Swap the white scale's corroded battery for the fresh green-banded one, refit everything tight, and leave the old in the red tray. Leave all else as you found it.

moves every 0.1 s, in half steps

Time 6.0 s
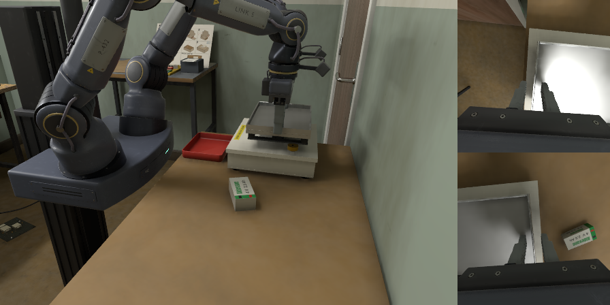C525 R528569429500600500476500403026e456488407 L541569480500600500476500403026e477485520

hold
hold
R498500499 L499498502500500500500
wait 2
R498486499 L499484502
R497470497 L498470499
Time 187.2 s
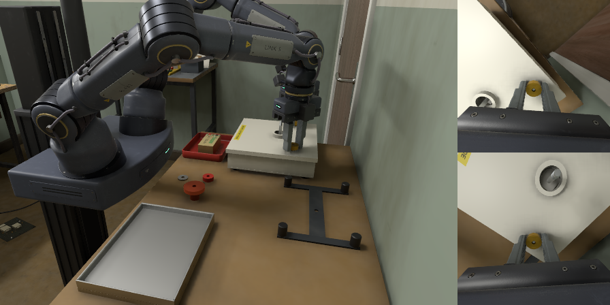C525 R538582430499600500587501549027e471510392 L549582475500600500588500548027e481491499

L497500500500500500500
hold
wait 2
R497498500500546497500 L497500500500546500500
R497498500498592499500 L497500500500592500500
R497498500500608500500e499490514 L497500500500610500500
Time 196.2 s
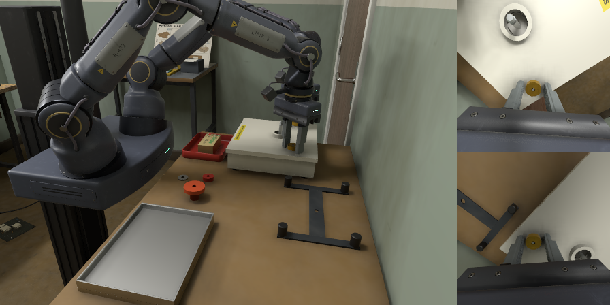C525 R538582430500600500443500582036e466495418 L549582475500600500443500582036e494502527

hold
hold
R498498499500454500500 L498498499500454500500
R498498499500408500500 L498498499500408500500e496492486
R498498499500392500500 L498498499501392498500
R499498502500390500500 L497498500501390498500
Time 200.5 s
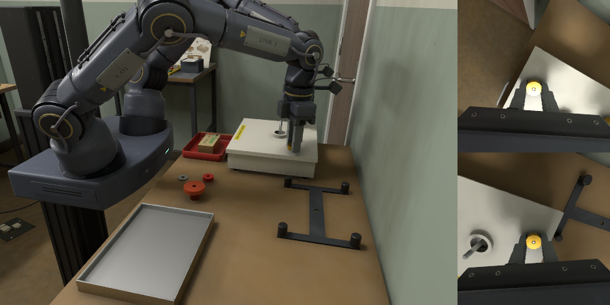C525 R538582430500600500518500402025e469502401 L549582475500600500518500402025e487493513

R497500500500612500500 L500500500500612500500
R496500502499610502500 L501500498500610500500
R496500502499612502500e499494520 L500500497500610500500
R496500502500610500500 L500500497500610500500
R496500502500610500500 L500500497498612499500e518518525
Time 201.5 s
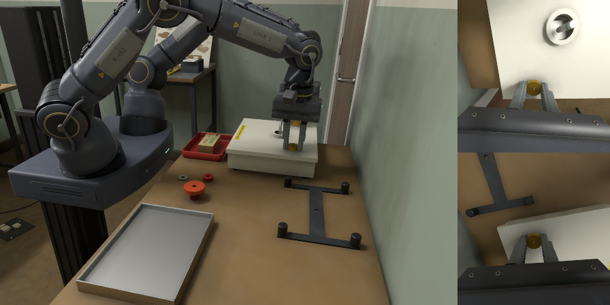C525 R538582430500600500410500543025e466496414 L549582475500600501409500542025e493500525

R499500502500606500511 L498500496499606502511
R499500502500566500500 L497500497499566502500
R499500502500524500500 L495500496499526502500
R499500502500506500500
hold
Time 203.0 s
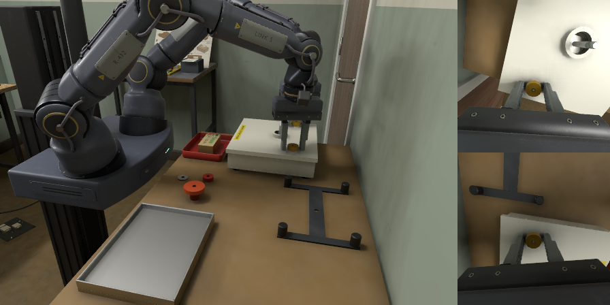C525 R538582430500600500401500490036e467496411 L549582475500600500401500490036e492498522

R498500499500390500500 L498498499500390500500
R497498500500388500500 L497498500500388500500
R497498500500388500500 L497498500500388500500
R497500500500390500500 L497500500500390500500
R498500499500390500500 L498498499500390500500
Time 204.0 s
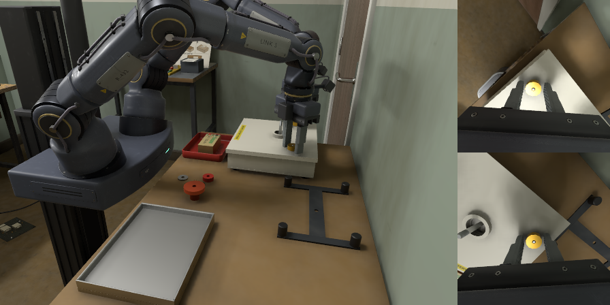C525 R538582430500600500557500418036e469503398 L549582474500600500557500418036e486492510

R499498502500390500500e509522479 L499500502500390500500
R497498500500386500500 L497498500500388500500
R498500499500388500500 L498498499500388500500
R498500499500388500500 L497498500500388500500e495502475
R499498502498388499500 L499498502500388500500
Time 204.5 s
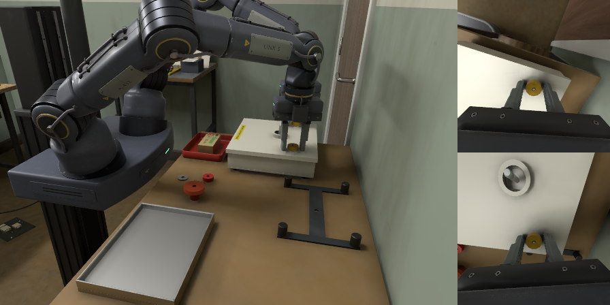C525 R538582430499600500600501499036e471508393 L549582474500600500600500499036e483491503

R497498500498398499464 L497498500500398500464
R497498500500434500500 L497498500500434500500
R497500500502474501500 L497500500500474500500
R499498502501494498500 L499500502500494500500
hold
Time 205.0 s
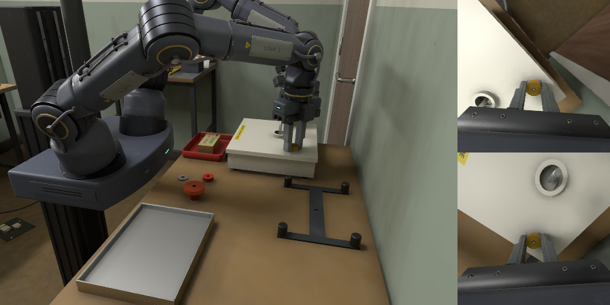C525 R538582430500600500587500549025e471510391 L549582475500600500587500549025e481491499

hold
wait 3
R497498500500546500500 L497500500500546500500
R497498500500590500500e500492510 L497500500500590500500
R497498500500606500500 L497500500500606500500
R497498500500604500500 L497500500500604500500
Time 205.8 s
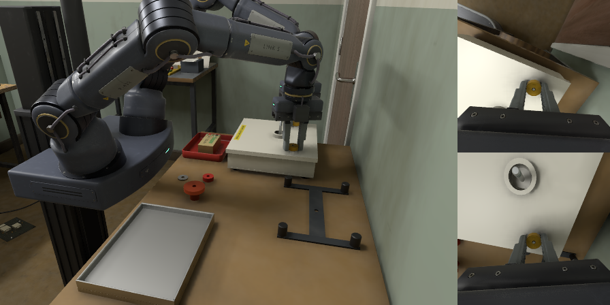C525 R538582430500600500600500498025e470508393 L549582475500600500600500498025e483491503

R497498500500606500500 L497498500500606500500
R497498500500606500500 L497498500500604500500
R497498500500608500500 L498498499500606500500
R497498500500604500500e499492514 L498498499500606500500
R497498500500606500500 L498498499500606500500
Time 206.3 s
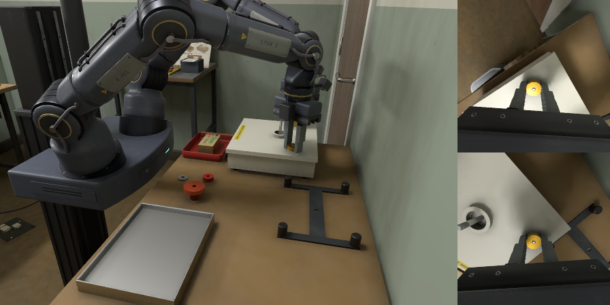C525 R538582430500600500553500415025e469503398 L549582475500600501552500415025e486492510

R497498500500606500500 L498498499499606502500
R497498500500608500500 L498498499499608502500
R497498500500608500500 L498498499500608500500
R497498500500606500500 L498498499498606499500
R497498500500606500500 L498498499500606500500
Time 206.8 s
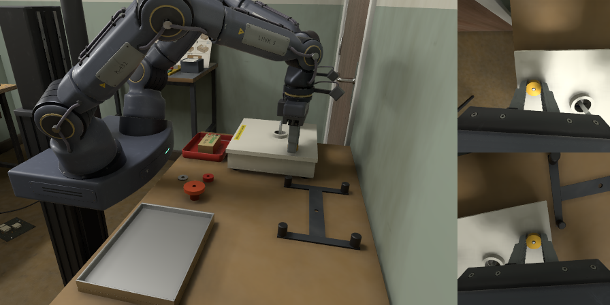C525 R538582430500600500457500410025e468500404 L549582475500600501457500410025e488495516

R497498500500608500500e500494518 L500498497500608500500
R497498500500606500500 L500498497500606500500
R497498500500610500500 L500498497497608500500e517518527
R497498500500610500500 L498498499497608500500
R498498499500612500500 L498498499500610500500
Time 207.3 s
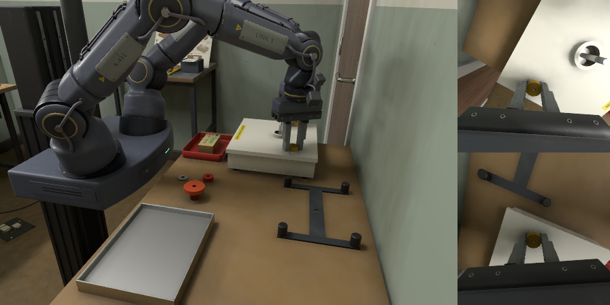C525 R538582430500600500401500485027e467497410 L549582475500600500401500485026e492498522

R498498499500612500500 L498498499500614500500
R496498499500610500500 L498498499500612500500
R497498500500600500500 L499498502498602499500
R497498500500566500500 L499498502498564499500
R497498500500528500500 L498498499500526500500
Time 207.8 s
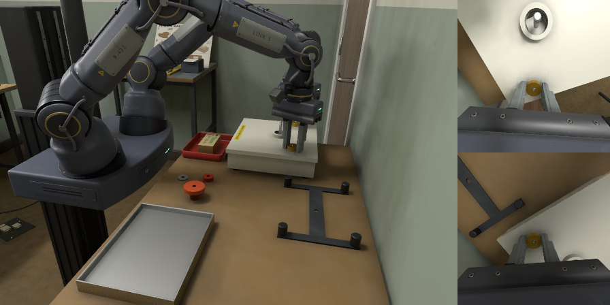C525 R538582430500600500425500566027e466495416 L549582475500600500425500566027e494501526

hold
hold
R497498500500524500500 L498498499500526500500
R497498500500544500500e503502505 L498498499500546500500
R497498500500534500500 L498498499498534499500
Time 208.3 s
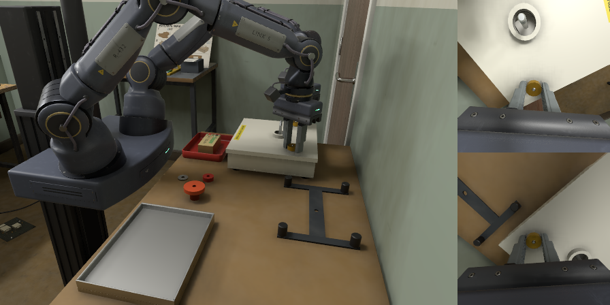C525 R538582430500600500438500579027e466495417 L549582475499600500438499579027e495502527

hold
hold
R497498500500500500512 L498500499501500498511
hold
hold
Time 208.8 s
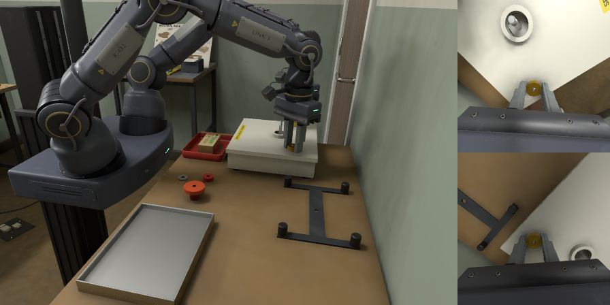C525 R538582430500600500443500582027e466495417 L549582475500600500443500582027e494502527

hold
hold
L497498500500500500500
R498496499 L497496500
R497486500500498500500 L497484500
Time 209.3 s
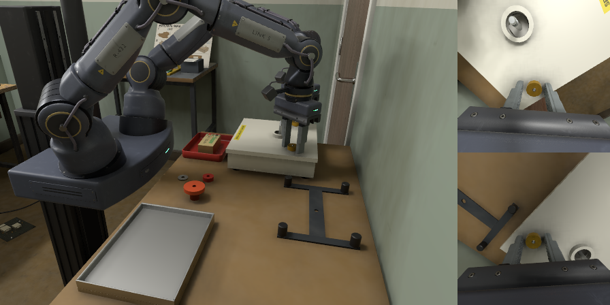C525 R538582430500600500443500582039e466495417 L549582474500600500443500582038e495502527

R494474498500496500524 L497470500500498500500
R479466491500490500500 L495452503500490500500
R461468481500484500500 L490442510500478500500
R437482469500478500500 L474454528500462500500
R415500459500472500500 L459474547500446500500
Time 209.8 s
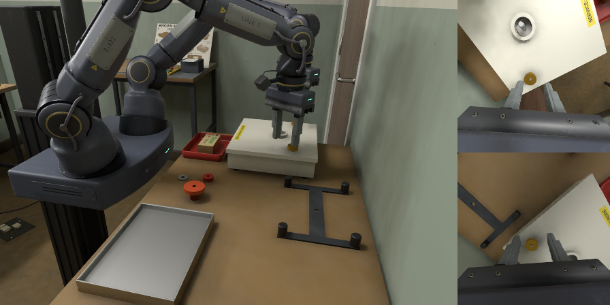C525 R530575426500600500434500575056e458488413 L547571477500600500430500571038e489496529

R402512453500468500500 L445492564500434500500
R396518451500466500500 L435500576500424500500
R394520449500466500500 L431506578500420500500
R391520447500464500500 L431508581500418500500
R393520448499464502500 L432508576500420500500
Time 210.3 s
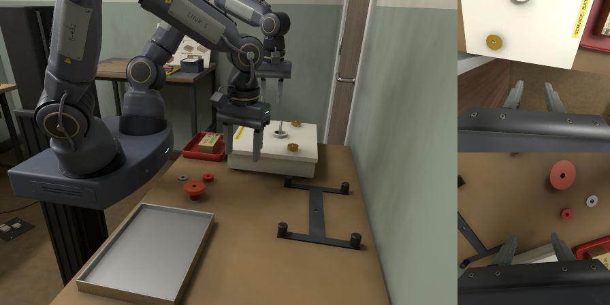C525 R503580412501600500413501550063e438478401 L530571497501600500400501509038e470484540

R396520451499466502500 L434510575500422503500
R407518455502470501500 L445518564500430503500
R421518461502474501500 L458526551502442501500
R445516473499482502500 L474528528500460500500
R466512485499490502500 L491526511500478500500
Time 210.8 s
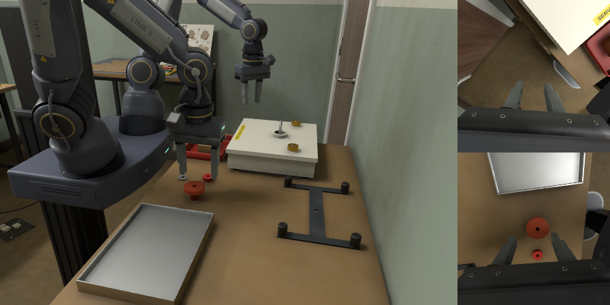C525 R480585401500600500403500526063e422475394 L517577512500600500412500452038e458479544

R482506493 L497516503500490500500
hold
L497498500
hold
hold
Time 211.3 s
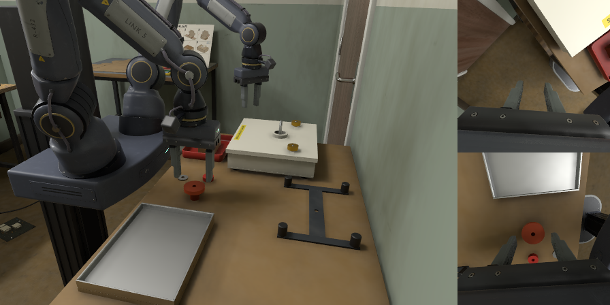C525 R478586401500600500403500524063e420475394 L517579512500600500415500448038e458479544

R500506500
R500516500
R500526500
R500530500
R500522500
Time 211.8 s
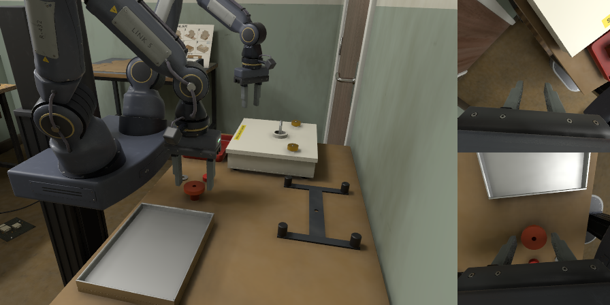C525 R479592401499600500403499524063e425476394 L517579512500600500414500448038e458479544

R497512500
R497504500
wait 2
R497500500500500500460
R497500500500500500460
R498500499500500500460
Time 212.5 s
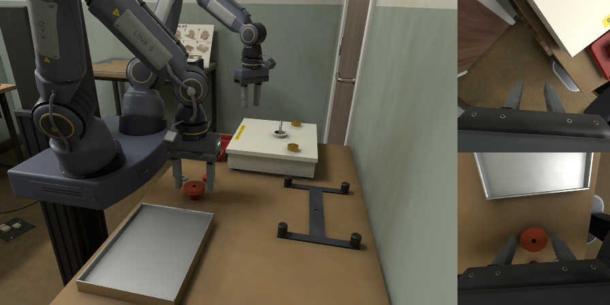C525 R479593401500600500403500524063e427476394 L517579512500600500414500448038e458479544

hold
R499500502500500500460
R499498502500500500460
R497498500500500500490
R498498499501500498490
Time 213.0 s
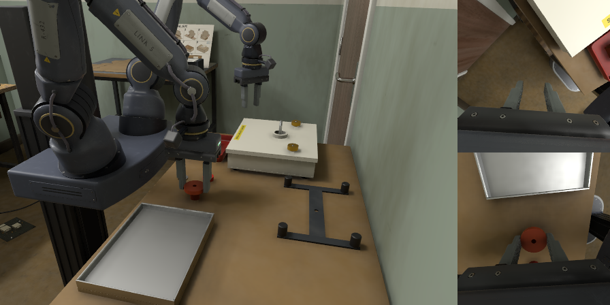C525 R479593401499600500403499524046e427476394 L517579512500600500414500448038e458479544

R497500500501500498490
R499500502
hold
hold
hold
R497484500
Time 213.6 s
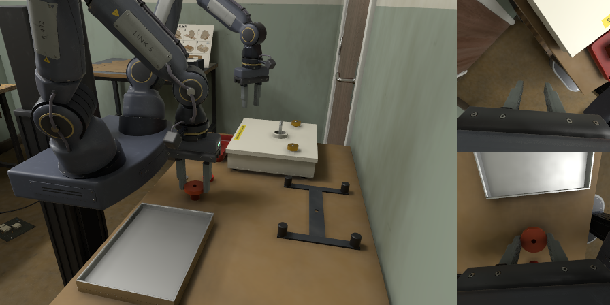C525 R479593401500600501403500524045e427476394 L517579512500600500414500448038e458479544

R502470504
R516456518
R535450534
R553452552
R563458565
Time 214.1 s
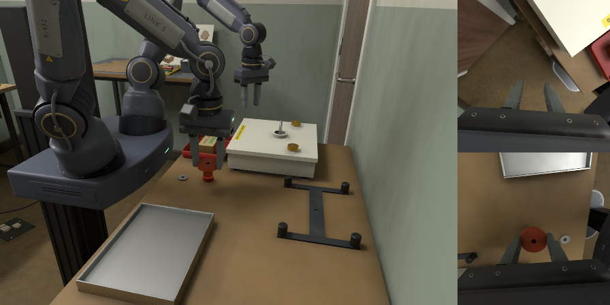C525 R488582409500600501403500524045e425475396 L517579512500600500414500448038e458479544

R569460570e548510521
R569460570
R568460569
R569460570
R571462571
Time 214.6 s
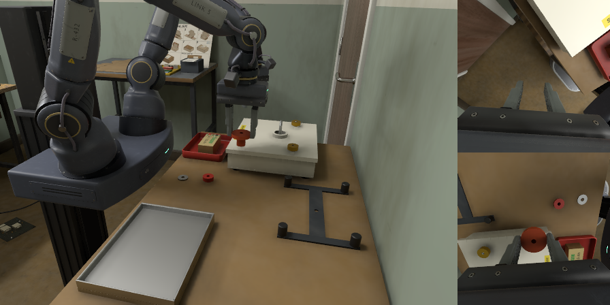C525 R507571428500600500403499524045e439478404 L517579512500600500414500448038e458479544

R571464568498500499500
R571462571
R569464570
R568464566
R566466565
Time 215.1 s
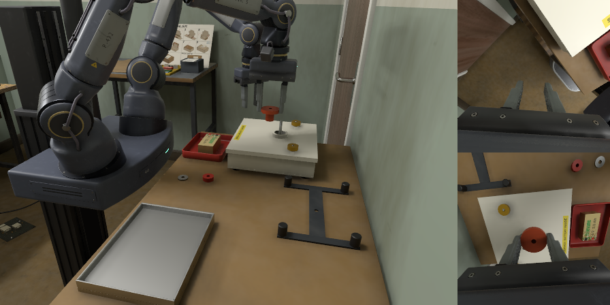C525 R525562446500600500403500524045e454485417 L517579512500600500414500448038e458479544

R554480554
R536498538
R522514521
R508524506
R501518498
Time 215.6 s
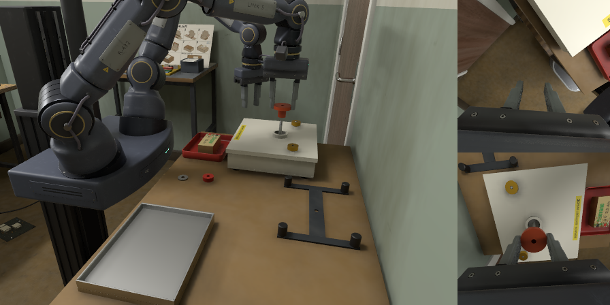C525 R534563455500600500403500524045e463492425 L517579512500600500414500448038e458479544

hold
hold
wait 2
R494500498
R494502498
R495504496
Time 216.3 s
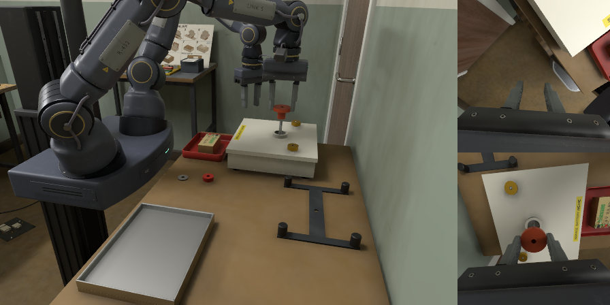C525 R534564455500600500403500524045e463492425 L517579512500600500414500448038e458479544

R497506497
R498510499
R497512500
R498508499
R498504499
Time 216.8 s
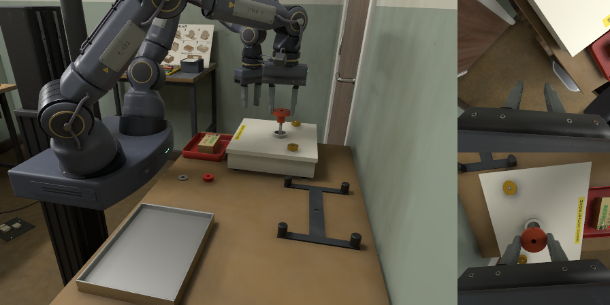C525 R534567455500600500403500524045e463492425 L517579512500600500414500448038e458479544

hold
R496500499
hold
hold
R498508499
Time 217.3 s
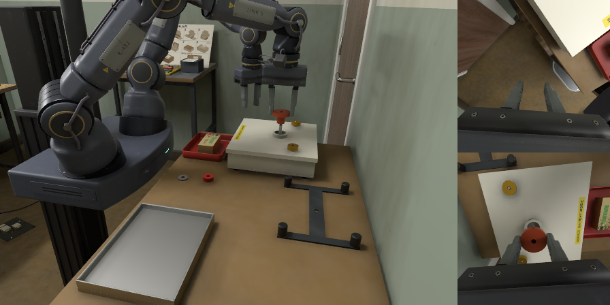C525 R534567455500600500403500524045e463492424 L517579512500600500414500448038e458479544

R498520499
R498534499
R497542497
R497538497
R497530500
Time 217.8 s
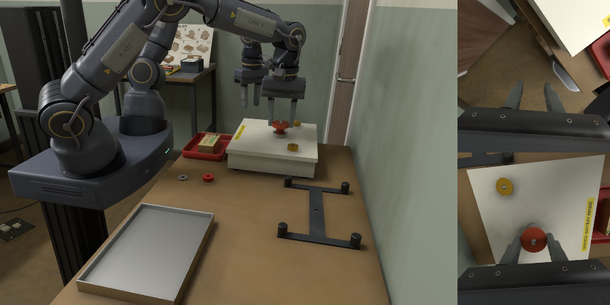C525 R534576455500600500403500524045e465494425 L517579512500600500414500448038e458479544

R497518500e511510493
R497510497e508508491
R497504497e504504498
hold
hold
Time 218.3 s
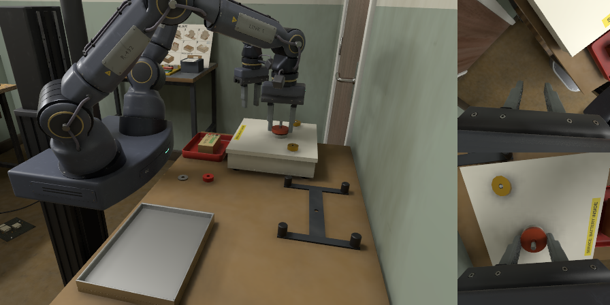C525 R534579455500600500403500524045e466495424 L517579512500600500414500448038e458479544

R497502500500500500514
hold
hold
hold
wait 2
R498494499
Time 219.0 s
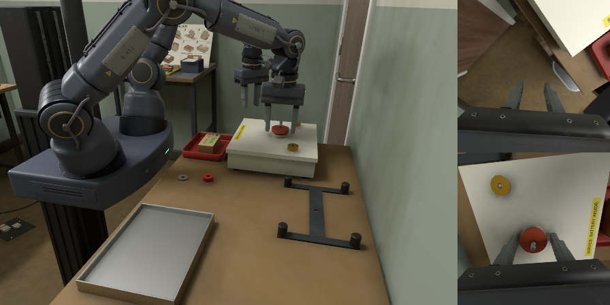C525 R534580455500600500403500524059e466495424 L517579512500600500414500448038e458479544

R498484496
R499472492500500500485
R500452482
R503440471
R506450455
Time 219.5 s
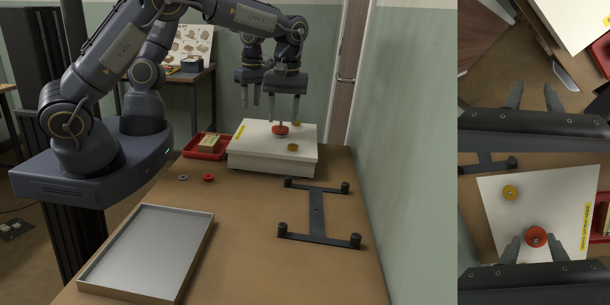C525 R534570451500600500403500524044e464493422 L517579513500600500414500448038e458479544

R505474440
R510498418
R513518402500498500500
R515530391
R514530388
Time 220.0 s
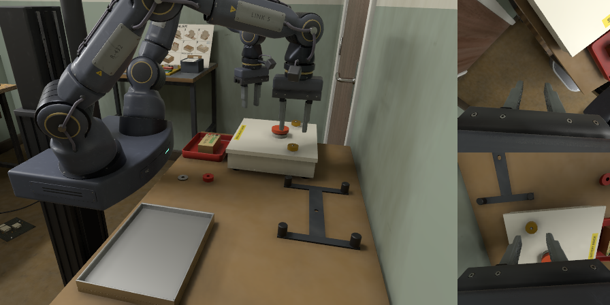C525 R538571429500600500403500523044e464493412 L517579512500600500414500448038e458479544

R515532391
R515536391
R515538393
R514536395
R511536408
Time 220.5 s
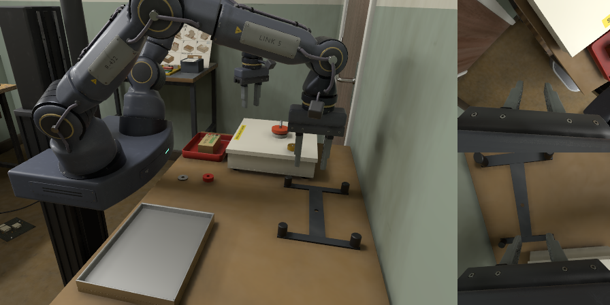C525 R542580402500600500403500523044e467500400 L517579512500600500414500448038e458479544

R510534425
R507528454e512528473
R502524476
R499512492
hold
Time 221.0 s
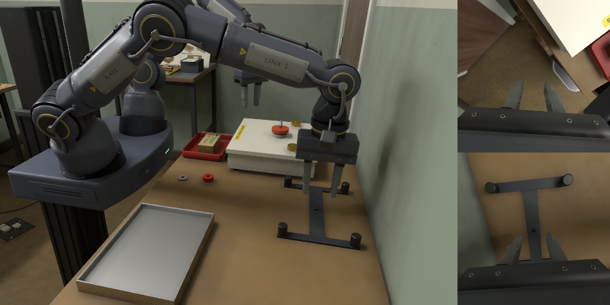C525 R545588387500600500403500523044e470506394 L517579512500600500414500448038e458479544

hold
R497512500
R497526500
R499542502
R499548502
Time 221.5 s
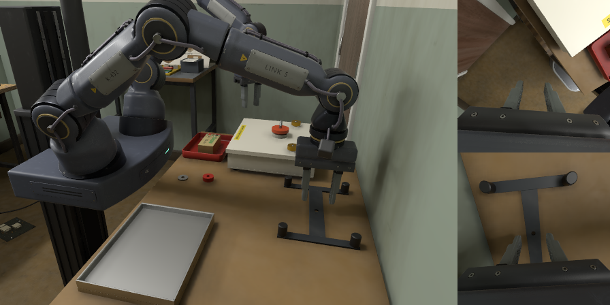C525 R544593388500600500403500523044e471508394 L517579512500600500414500448038e458479544

R497536500
R497520500
hold
R498502499
R498500499500500500460
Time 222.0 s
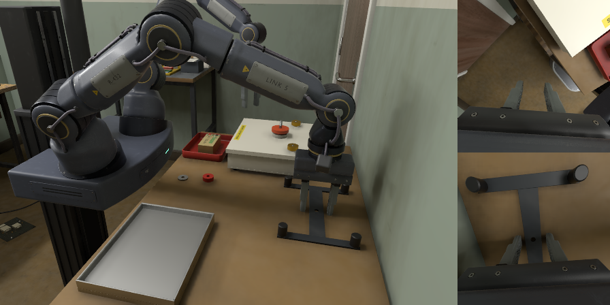C525 R544599388500600500403500523044e472510394 L517579512500600500414500448038e458479544

R499500502500500500460
R499498502501500498460
hold
R498498499500500500464
hold
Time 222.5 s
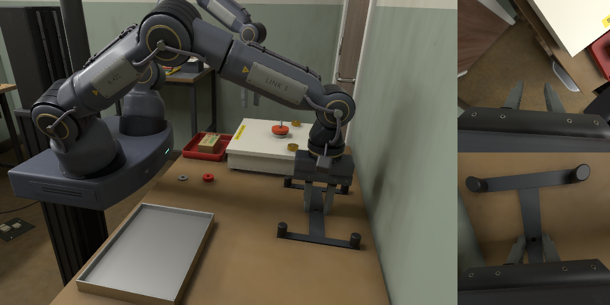C525 R545599388500600500403500523030e472510393 L517579512500600500414500448038e458479544

hold
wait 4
R497486500
R497468503
R497440510
R495418519
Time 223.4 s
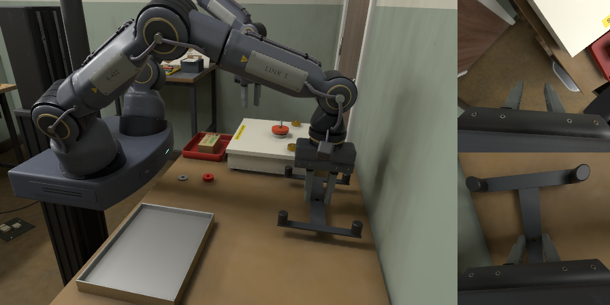C525 R544591389500600500403500523030e471507394 L517579512500600500414500448038e458479544

R492408535
R491410549
R488428568
R486446584
R483460597
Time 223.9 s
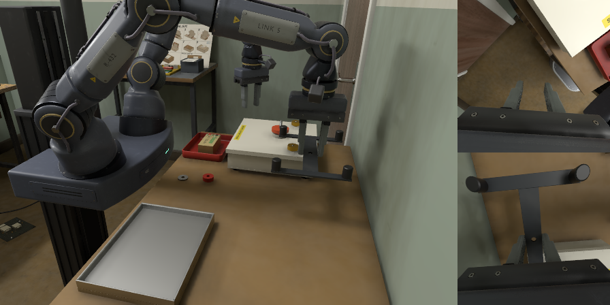C525 R542573404500600500403500523030e465497402 L517579512500600500414500448038e458479544

R482466601
R483472600
R483472600
R480476603e498492537
R480480603
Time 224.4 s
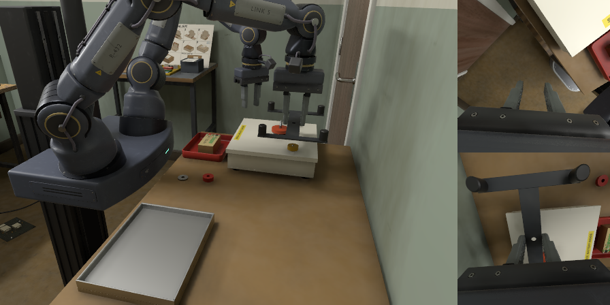C525 R537565434500600500403500523030e463492413 L517579512500600500414500448038e458479544

R482482601
R484486593
R486502577
R489518551
R494526523
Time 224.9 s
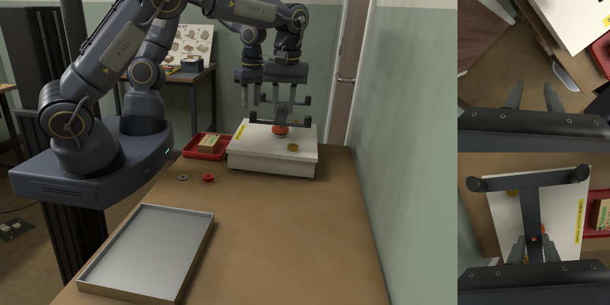C525 R534566454500600500403500523030e463492424 L517579513500600500414500448038e458479544

R496526507
R498514499
R498502499500502500500
hold
hold
R497498497
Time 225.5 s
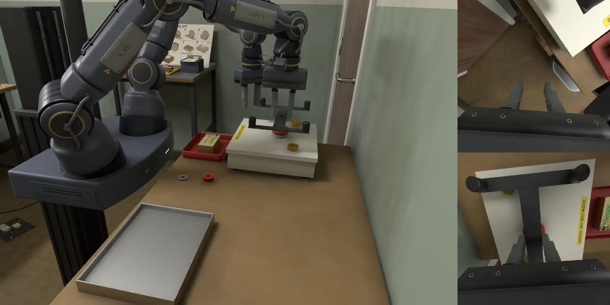C525 R534569455500600500403500524030e464493424 L517579512500600500414500448038e458479544

R495500496
R497504497
R497506497
R497508497
R498510499
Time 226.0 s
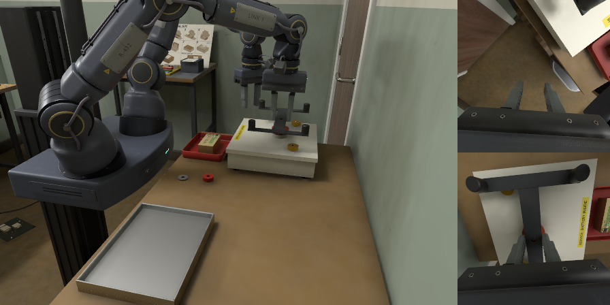C525 R534571455500600500403500524030e464494424 L517579512500600500414500448038e458479544

R498516499
R498522499
R497522497
R496514499
R497504500
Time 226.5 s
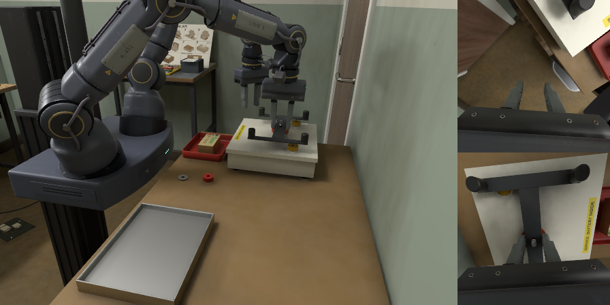C525 R534577455500600500403500524030e465495424 L517579512500600500414500448038e458479544

hold
hold
R498502499500500500511
hold
hold
hold
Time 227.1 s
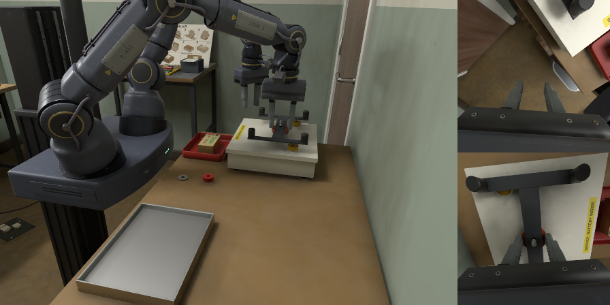C525 R534577455500600500403500524041e465495425 L517579512500600500414500448038e458479544

hold
hold
R496494499
R496480499
R490466497501494498500
R476454488501488498500
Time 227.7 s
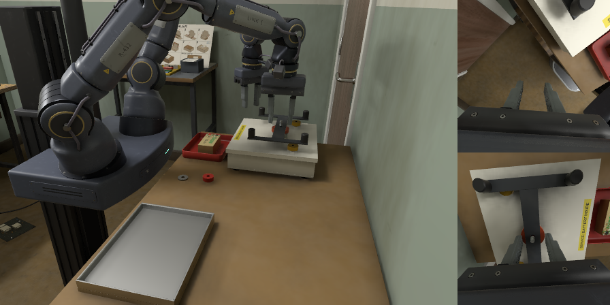C525 R533572454500600500402500521041e464493424 L517579513500600500414500448038e458479544

R452460476500482500500
R425476462500476500500
R406490454500472500500
R395494448500470500500
R391498447499468502500e421462438
